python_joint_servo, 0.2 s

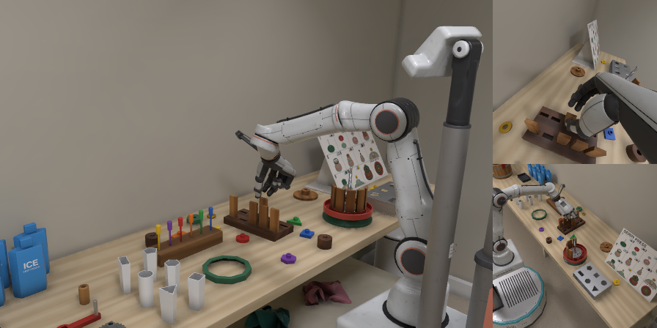R joints -12 12 100 -64 69 102, 689 -9 132, 34 6 -94, 16 -99 0, 29, tips 21 41 177, 34 92 178, 9 91 178, -14 57 94, -31 55 85. Torso joints 320. Base. Camera -536 1112 734, 73 -62 -29, -64 -77 2
arm.servo_j([-0.203, 0.213, 1.741, -1.123, 1.203, 1.772])
arm.gripper.move(0.029)
arm.move_thumb(0.021, 0.041, 0.177)
arm.move_index(0.034, 0.092, 0.178)
arm.move_middle(0.009, 0.091, 0.178)
arm.move_ring(-0.014, 0.057, 0.094)
arm.move_little(-0.031, 0.055, 0.085)
torso.move(0.320)
base.move(0.000, 0.000, 0.000)

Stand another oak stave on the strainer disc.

arm.servo_j([-0.193, 0.225, 1.760, -1.126, 1.169, 1.802])
arm.gripper.move(0.022)
arm.move_thumb(0.021, 0.045, 0.177)
arm.move_index(0.034, 0.087, 0.178)
arm.move_middle(0.009, 0.087, 0.178)
arm.move_ring(-0.014, 0.057, 0.093)
arm.move_little(-0.030, 0.055, 0.085)
